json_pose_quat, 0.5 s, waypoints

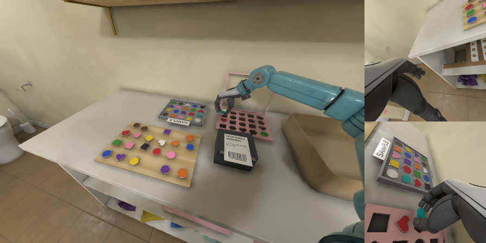R 598 -424 48, 2 0 -100, 96 29 2, 24, tips 16 27 125, 24 66 125, 6 66 126. L 418 363 84, 0 0 -100, -100 0 0, 96, tips 15 12 123, 21 -106 124, 4 -106 125. Base. Head -24 38. Camera 217 -35 380, 72 -32 -62, -41 -91 0
{"right": {"position": [0.598, -0.424, 0.048], "rotation": [0.007, 0.597, 0.802, 0.007], "gripper": 0.024, "thumb": [0.016, 0.027, 0.125], "index": [0.024, 0.066, 0.125], "middle": [0.006, 0.066, 0.126]}, "left": {"position": [0.418, 0.363, 0.084], "rotation": [0.000, -0.707, 0.707, -0.001], "gripper": 0.096, "thumb": [0.015, 0.012, 0.123], "index": [0.021, -0.106, 0.124], "middle": [0.004, -0.106, 0.125]}, "base": [0.000, 0.000, 0.000], "head": [-0.421, 0.665]}

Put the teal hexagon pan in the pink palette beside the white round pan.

{"right": {"position": [0.598, -0.444, 0.040], "rotation": [0.007, 0.600, 0.800, 0.007], "gripper": 0.009, "thumb": [0.016, 0.032, 0.124], "index": [0.023, 0.063, 0.125], "middle": [0.006, 0.062, 0.124]}, "head": [-0.418, 0.663]}
